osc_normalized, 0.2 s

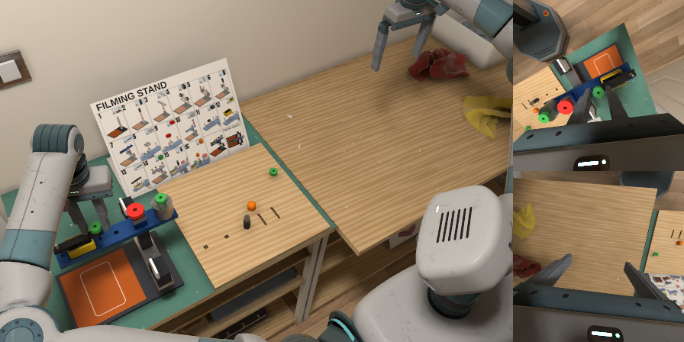R 682 -399 348, 0 0 -100, 0 100 0, 128. L 561 482 262, -1 -1 -100, 24 97 -1, 35. Camera -92 431 1123, 57 -30 -76, -44 -90 2

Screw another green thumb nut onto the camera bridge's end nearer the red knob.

[0.000, 0.000, 0.000, 0.000, 0.000, 0.000, -1.00, 0.004, 0.002, 0.000, -0.001, 0.002, 0.657, 0.45]
